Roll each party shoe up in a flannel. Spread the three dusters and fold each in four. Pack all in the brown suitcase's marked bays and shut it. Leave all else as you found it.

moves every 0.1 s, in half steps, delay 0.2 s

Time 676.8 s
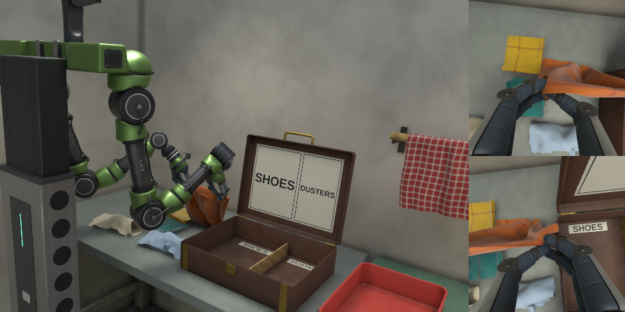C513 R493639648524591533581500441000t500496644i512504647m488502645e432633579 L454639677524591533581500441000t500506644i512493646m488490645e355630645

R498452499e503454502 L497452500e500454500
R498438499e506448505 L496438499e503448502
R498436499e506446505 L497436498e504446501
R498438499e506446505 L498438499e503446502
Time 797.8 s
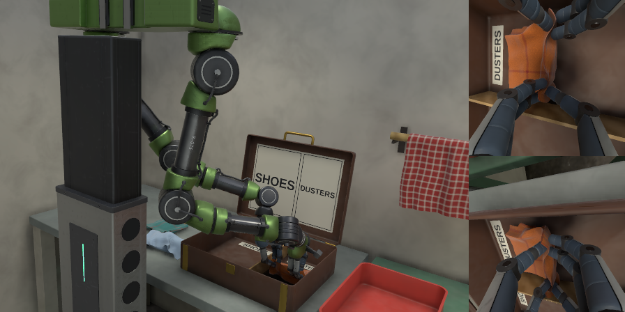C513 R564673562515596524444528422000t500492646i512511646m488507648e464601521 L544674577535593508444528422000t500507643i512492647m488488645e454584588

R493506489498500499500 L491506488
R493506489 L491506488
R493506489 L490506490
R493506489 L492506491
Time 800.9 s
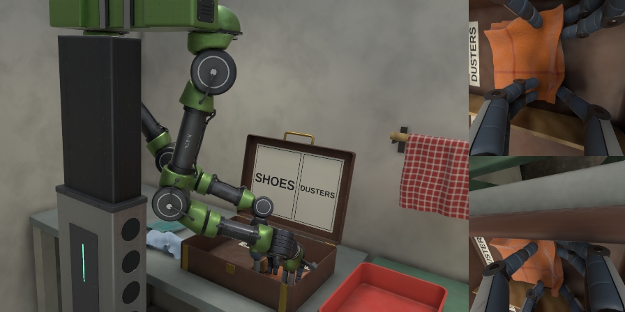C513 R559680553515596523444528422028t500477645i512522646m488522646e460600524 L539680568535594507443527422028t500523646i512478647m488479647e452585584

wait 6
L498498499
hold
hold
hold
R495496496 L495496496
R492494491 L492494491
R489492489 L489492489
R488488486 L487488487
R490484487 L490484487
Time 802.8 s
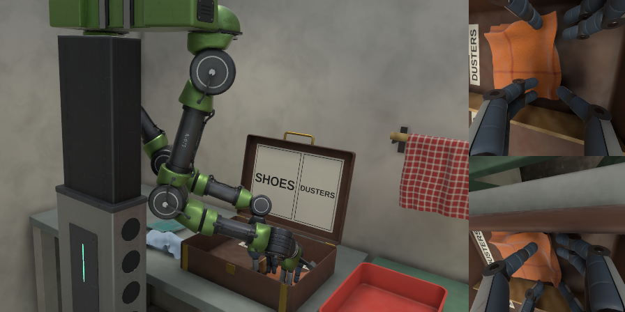C513 R557677551515596523444528422028t500477645i512522646m488522646e457599525 L537677565535593507443527422029t500523646i512478646m488478647e448588584

hold
hold
R497490500e501490498 L497490500e498492499
R497474500e501476498 L496474499e498476499
R497456500e500460500 L497456500e498460499
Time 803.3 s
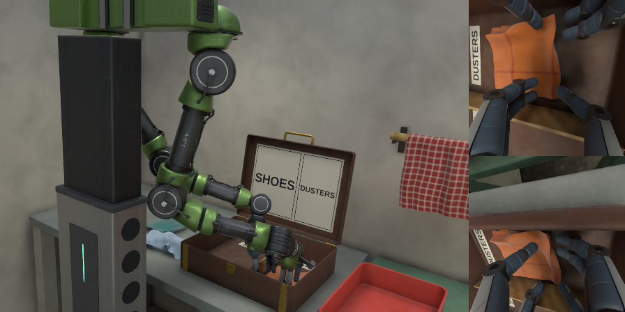C513 R557677550515596523444528422028t500477645i512522646m488522646e457599526 L537676565535594507443527422029t500523646i512478646m488478647e447588583

R497440500e500450500 L498440499e496454499
R498438499e500448500 L498438499e497452500
R498442499e500450500 L498442499e497450500
R498448499e500450500 L497448500e498450499
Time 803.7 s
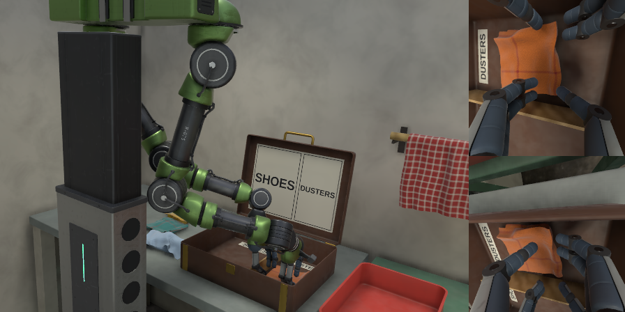C513 R556670550515596523444528422028t500477645i512522646m488522646e457593526 L537670565535593507443527422029t500523646i512478646m488478647e447583584

R497450500e503450500 L497450500e500450500
R497450500e501450498 L497448500e500450500
R497454500e503450500 L497454500e503448500
R496468499e506458499 L498468499e507452498
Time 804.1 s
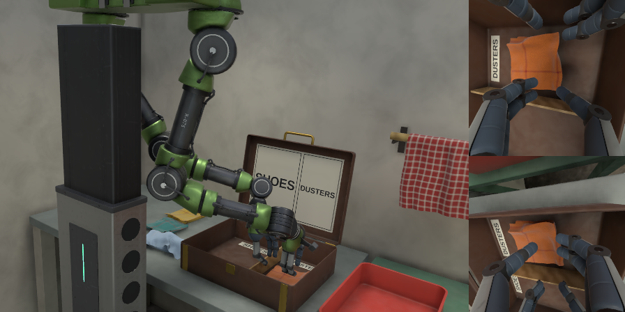C513 R557661550515596523444528422028t500477645i512522646m488522646e456585526 L537661565535593507443527422029t500523646i512478646m488478647e446575584

Le507468498
hold
hold
hold
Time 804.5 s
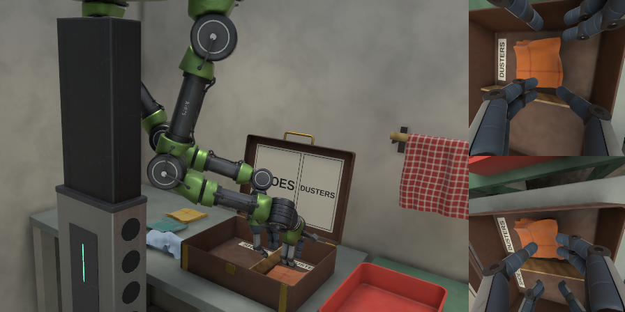C513 R556655550515596523444528422028t500477645i512522646m488522646e457577526 L537655565535593507443527422029t500523646i512478646m488478647e447567583

hold
hold
R497490510499498502500t500495500i500505500m500505500 L491492511500498500500t500505500i500495500m500495500
R497484523498496506500 L487486523499496502500
R497478533497494508500m500504500 L484480533496492505500
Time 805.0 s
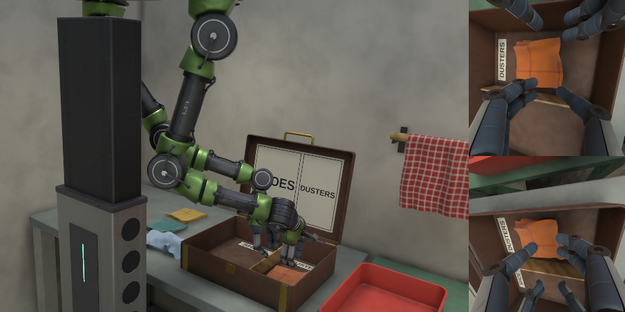C513 R556655550515596523444528422028t500477645i512522646m488522646e457577526 L537655565535593507443527422029t500523646i512478646m488478647e447567583

R495476539495492506500 L483476538495490506500
R491476544495490506500 L480476543494490505500
R490476545495488506500 L475478542494488505500
R483480548495486506500 L471480541494486505500
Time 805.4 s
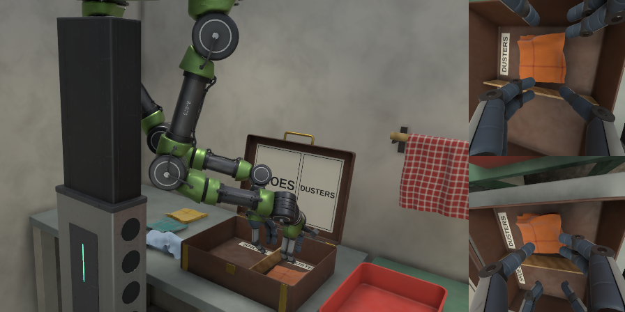C513 R556652555511597522445524420037t500472645i512527646m488527647e458577523 L535652569532594507446525420038t500528646i512473646m488473647e444569586

R479482550495484506500 L465482539495484506500
R474484553495480506500 L459484539495480506500
R469484557495476506500 L455486539496478505500
R464486560495474506500 L452488539495474504500
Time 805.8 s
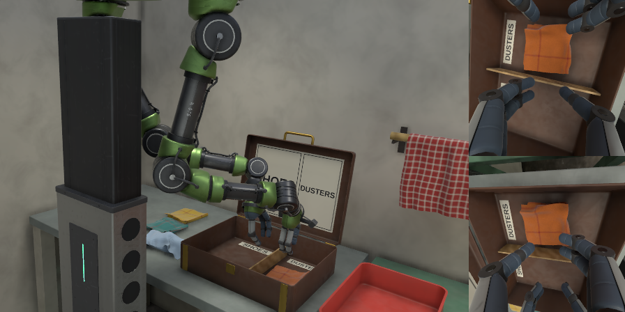C513 R554649563505598519451519415038t500472645i512527646m488527647e460578519 L530649577529596506452520415038t500528646i512473646m488473647e439572589

R461486563496470505500 L448488538495470504500
R457488565496468505500 L445488538494468505500
R455488569496464505500 L441490538494466505500
R449490572495464506500 L441490538495464504500
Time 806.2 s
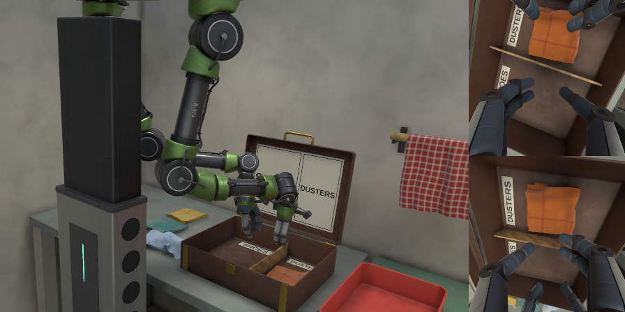C513 R548647574499599516464515408038t500472645i512527646m488527647e464579516 L523647583525597507465516408038t500528646i512473646m488473647e430576591

R447490575495462506500 L438492538495462504500
R444490576495462504500 L437492535495460504500
R441492573495460504500 L437494535493460502500
R440492575495460504500 L439494536493460502500
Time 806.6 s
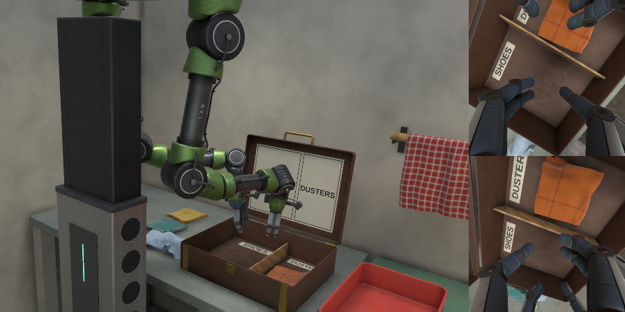C513 R540645586493599512484511402038t500472645i512527646m488527647e470580514 L513645590521597508485511402038t500528646i512473646m488473647e418579592

R438494574495460504500 L439494536493462502500
R437494572493460502500 L443494534493460502500
R434494573493460502500 L443494534493460502500
R432494571493460502500 L444494533493460502500
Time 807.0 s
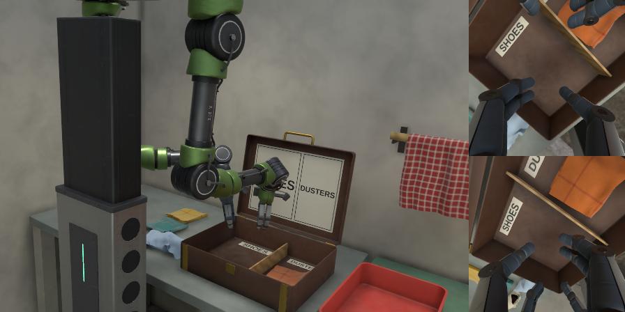C513 R530644599489599506508507401038t500472645i512527646m488527647e478581516 L502644596517598508508507401038t500528646i512473646m488473647e407581592

R432494571494460501500 L444496533494460501500
R432494569496460502500 L446496531494460501500
R430494567496460502500 L447496532496460499500
R430494565497464500500 L449496534496462499500
